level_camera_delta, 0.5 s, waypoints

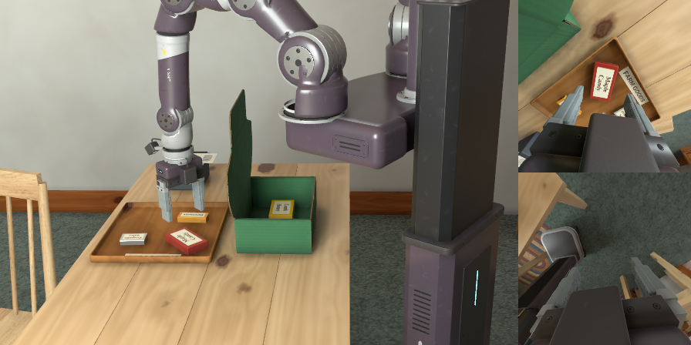R 477 441 1861, 0 100 0, 66 0 75, 94. L -203 637 1418, -1 100 1, -79 0 -62, 76. Base. Camera 1520, -2 36 93, 100 5 0

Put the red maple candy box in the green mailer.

R500500500500500500500 L500580507499501499500 B500500500
